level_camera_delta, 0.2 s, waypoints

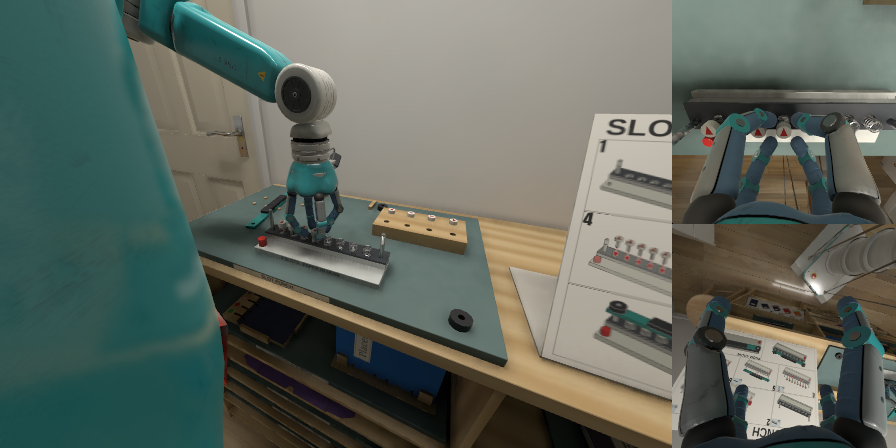R 348 -43 -52, 0 100 0, -57 0 82, 126, tips 0 -73 123, 72 0 123, 0 72 123, -72 0 123. L -38 202 361, 0 100 1, 94 -1 35, 25, tips 0 20 123, 19 0 123, 0 -19 123, -19 0 123. Base. Head 55 28. Camera 275, 0 47 88, 100 0 0

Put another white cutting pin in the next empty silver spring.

R500500499500500500500 L504489504500500500499t500500500i500500500m500500500r500500500 B500500500 E499500
